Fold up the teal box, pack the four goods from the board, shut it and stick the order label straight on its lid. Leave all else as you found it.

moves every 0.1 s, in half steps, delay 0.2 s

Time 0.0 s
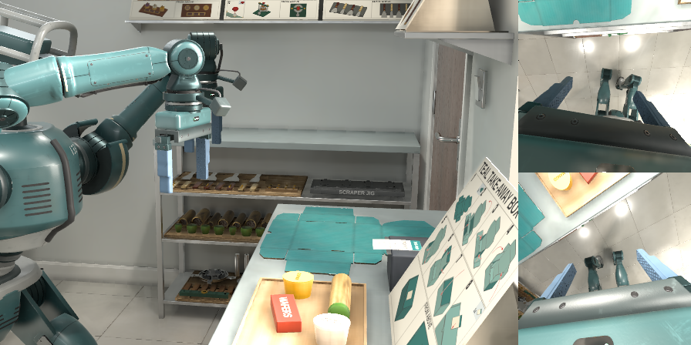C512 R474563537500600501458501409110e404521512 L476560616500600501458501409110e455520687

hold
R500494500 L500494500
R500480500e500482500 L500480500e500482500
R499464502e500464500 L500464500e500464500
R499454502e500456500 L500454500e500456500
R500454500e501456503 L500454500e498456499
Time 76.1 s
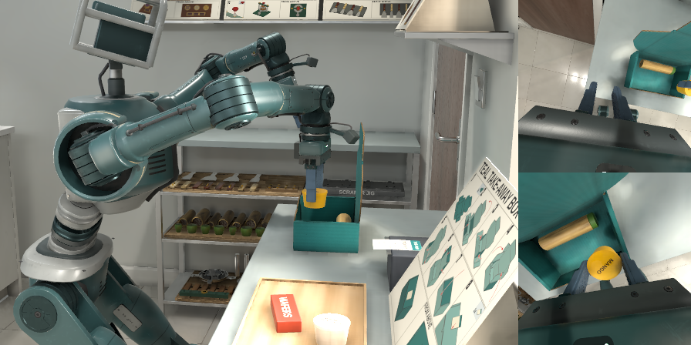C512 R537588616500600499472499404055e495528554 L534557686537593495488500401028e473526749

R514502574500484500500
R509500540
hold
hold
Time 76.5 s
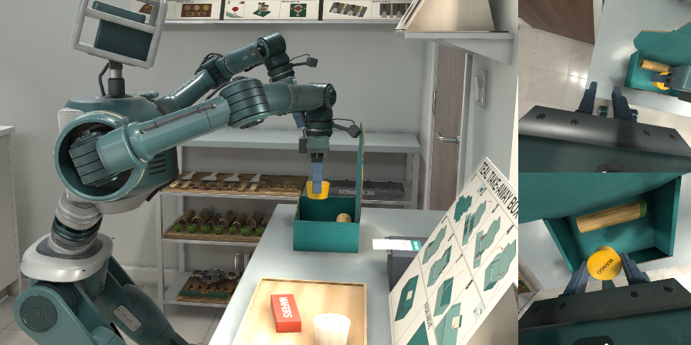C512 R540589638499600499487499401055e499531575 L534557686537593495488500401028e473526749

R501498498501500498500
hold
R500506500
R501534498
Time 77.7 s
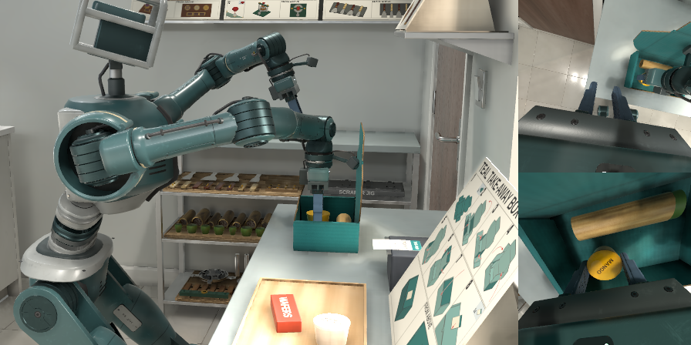C512 R541609639500600500488500401057e502541576 L534557686537593495488500401028e473526749

hold
hold
R500462500
R499424497500502500515
R497400479500512500500e484444483
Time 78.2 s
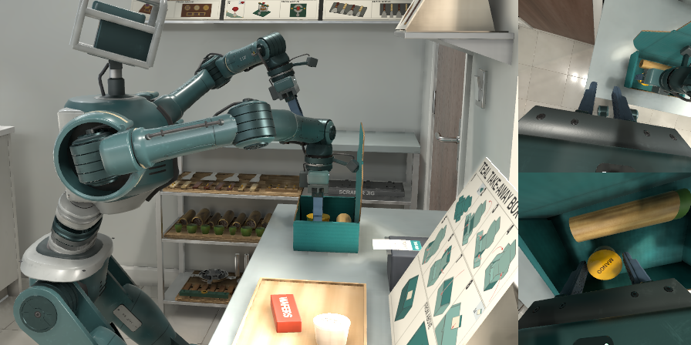C512 R541610639500600500488500401063e502541576 L534557686537593495488500401028e473526749

R496400455502522501500e479440462
R492432415502526501500
R487476379500526500500
R486496360500526500500
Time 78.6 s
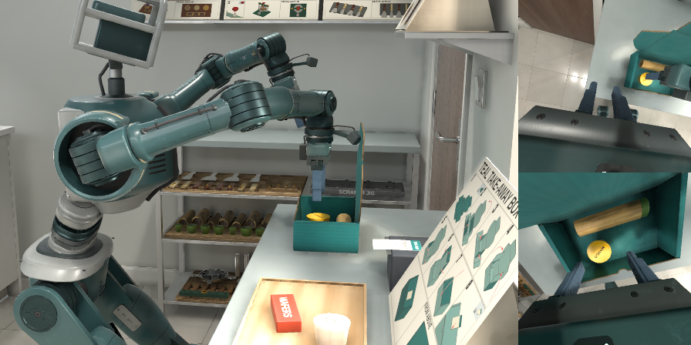C512 R541590634500600500479500402078e499530571 L534557686537593495488500401028e473526749

R486498360499524502500
R486496360499524502500e449498393
R486496360499524502500e443500401
R486496360500524500500e439508408
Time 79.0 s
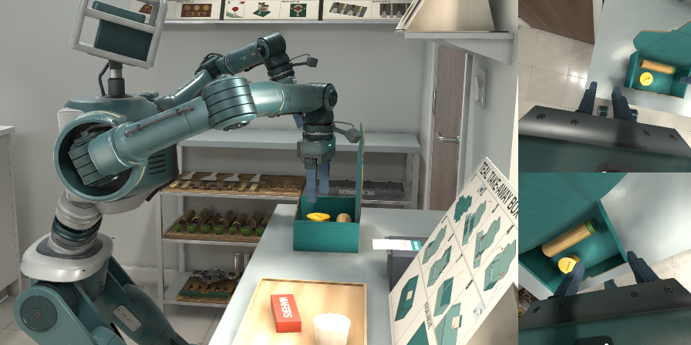C512 R538586606500600500461501408078e491528546 L534557686537593495488500401028e473526749

R487500361500524500500e437514416
R492502361499524502500e440518429
R496504363499524502500e443522440
R497506364500524500500e446524448
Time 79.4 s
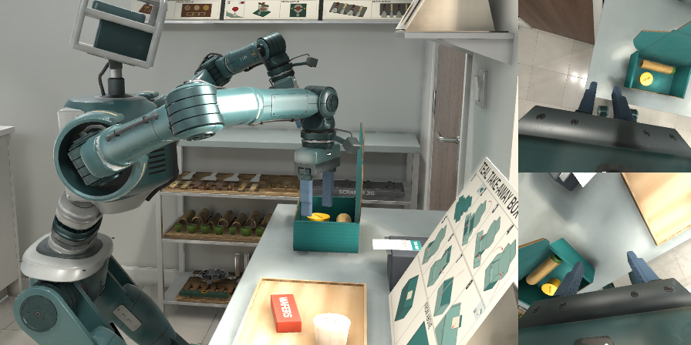C512 R535586575501600501444501417078e478529525 L534557686537593495488500401028e473526749

R498508362500524500500e450524457
R499510360497524501500e459524466
R498510362497524501500e466520474
R498510362500526500500e472518479
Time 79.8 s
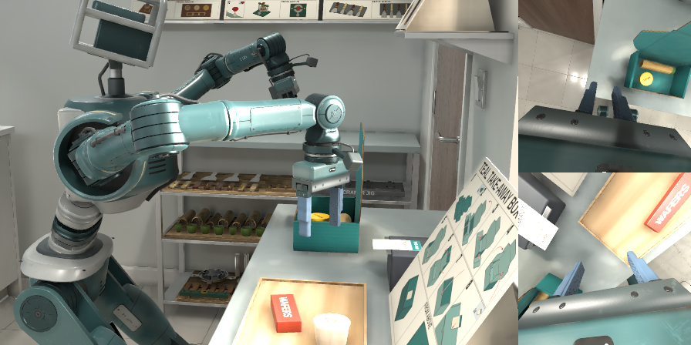C512 R535587548500600501432501427078e465534513 L534557686537593495488500401028e473526749

R499508365500524500500e482516486
R499508369497522501500e496512494
R499508383498522499500e505508498
R501506402498518499500
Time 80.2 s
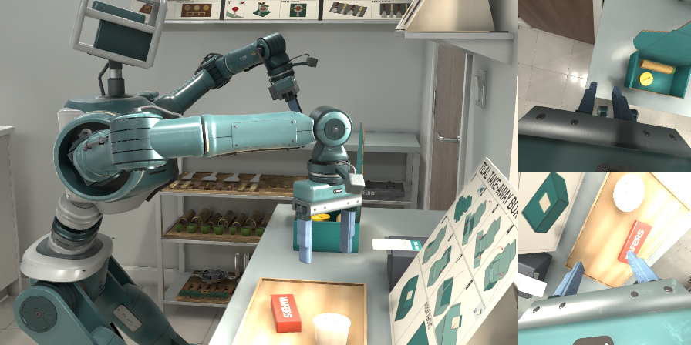C512 R534589513500600501418500443078e459539508 L534557686537593495488500401028e473526749

R501504422498514499500
R504502457
hold
R502500501
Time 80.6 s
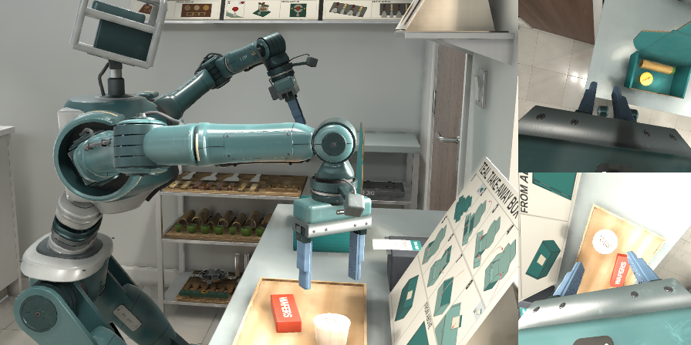C512 R534590491500600500410500455078e461540509 L534557686537593495488500401028e473526749

R502500501500500500500
R500500500
R500504500500500500497
R501528498
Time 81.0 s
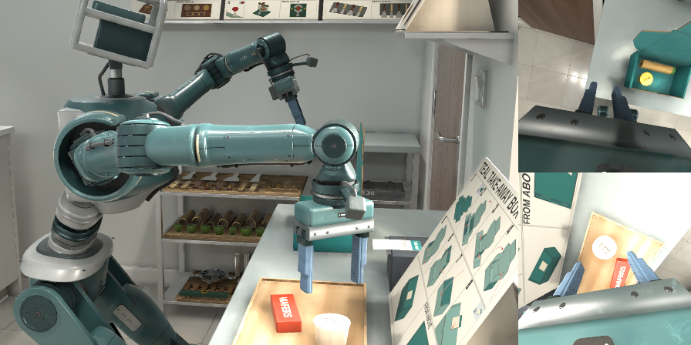C512 R534591489500600500410500456078e462541509 L534557686537593495488500401028e473526749

R502556496500500500497
R502566496500500500497
R501560498
R500548500500500500497
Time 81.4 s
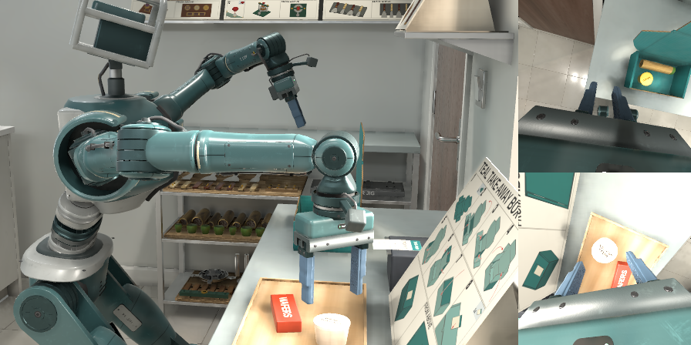C512 R535597489500600500410500456075e462543508 L534557686537593495488500401028e473526749

R500536500
R500520500
hold
hold
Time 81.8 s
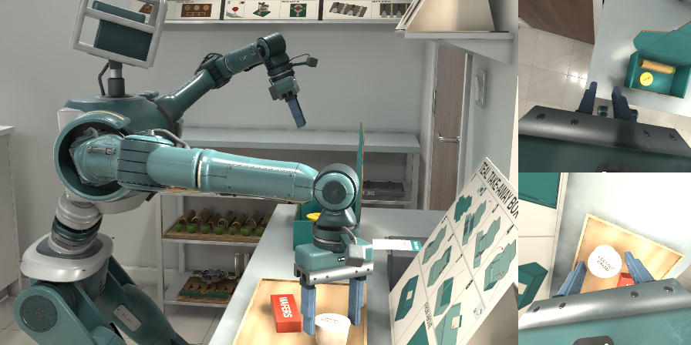C512 R535608488500600500410500456069e462547508 L534557686537593495488500401028e473526749

R500500500500500500497
hold
R500500500500500500497
hold
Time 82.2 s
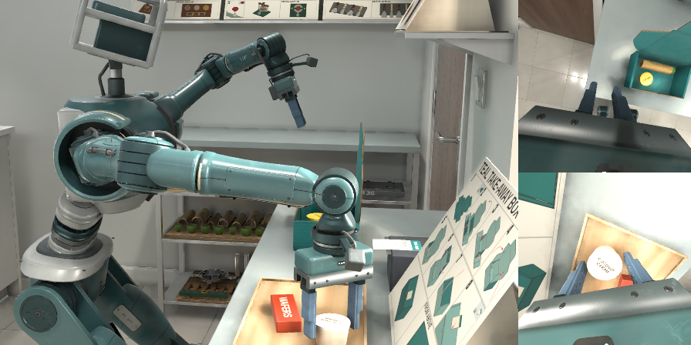C512 R535609488500600500410500456066e462547508 L534557686537593495488500401028e473526749

R500500500500500500497
hold
R500500500500500500497
hold
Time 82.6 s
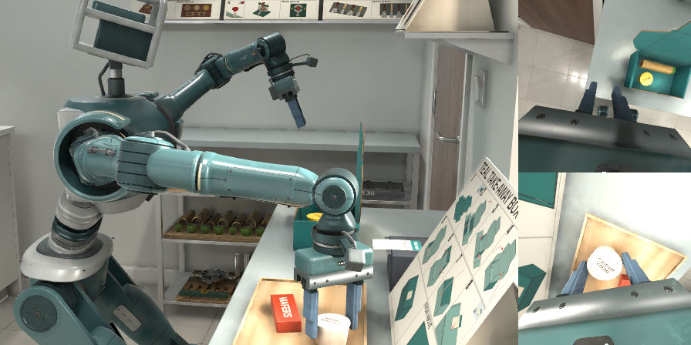C512 R534609488500600500410500456060e462547508 L534557686537593495488500401028e473526749

R500500500500500500497
hold
R500500500500500500497
hold
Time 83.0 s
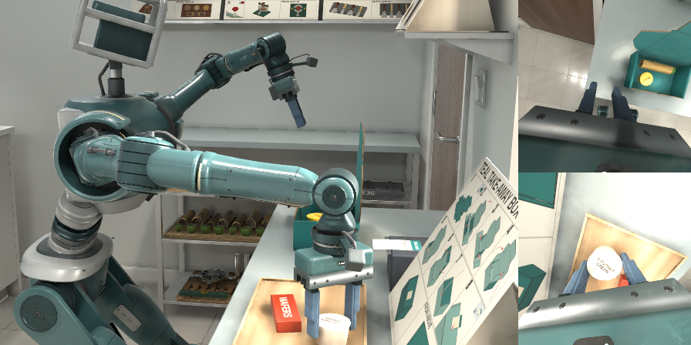C512 R534609488500600500410500456056e462547508 L534557686537593495488500401028e473526749

R500500500500500500497
R500500500500500500497
R500500500500500500497
R500500500500500500497
R500500500500500500497
R500494500500500500497
R500468500
R500440504500500500497
R499420529500494500500
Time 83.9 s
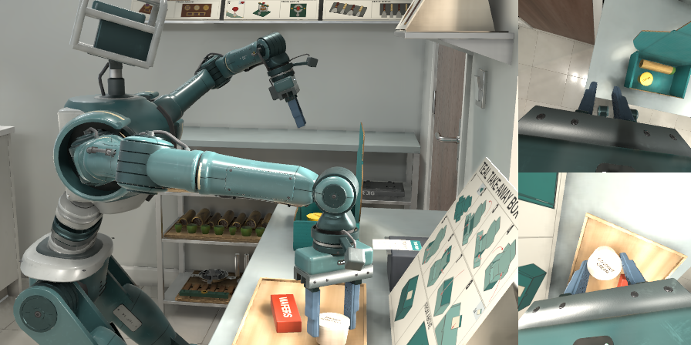C512 R534608488500600500410500456054e462547508 L534557686537593495488500401028e473526749

R498420557500486500500e486462502
R496446592500480500500
R495476621500474500500
R495492630500472500500
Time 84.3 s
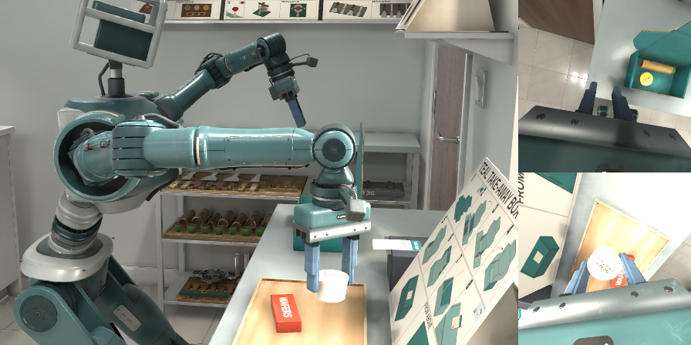C512 R534591497500600500413500450054e460541508 L534557686537593495488500401028e473526749

R496494632500472500500
R496494632500470500500
R496494632502470501500e529478522
R496494632502472501500e537476528
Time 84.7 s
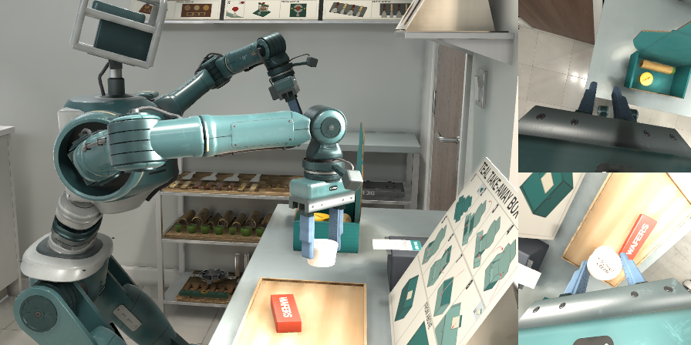C512 R533589526501600499426500432054e459539508 L534557686537593495488500401028e473526749

R496494632500472500500e542478532
R496496632500470500500e550474543
R498496631502470501500
R504496634502470501500
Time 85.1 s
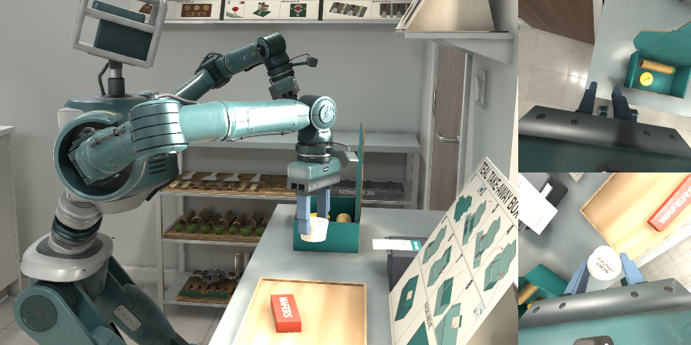C512 R532587555500600499443500418054e467534514 L534557686537593495488500401028e473526749

R511500633502472501500
R518502632500472500500e567484584
R521506627500472500500e560486589
R522506621502472501500e555496591
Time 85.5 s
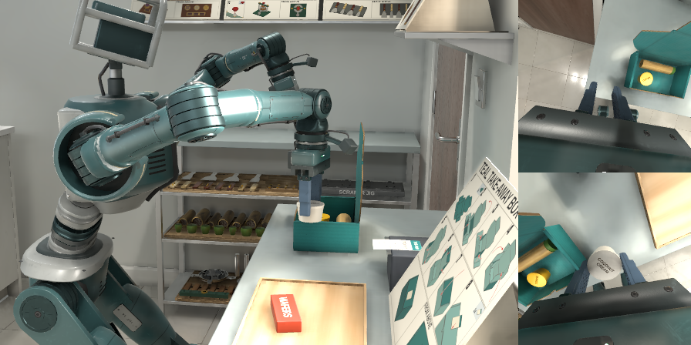C512 R533587585500600500463499407054e480529527 L534557686537593495488500401028e473526749

R521506609500476500500e546504586
R519504595501480498500e536504579
R515504573501484498500
R509502540501490498500
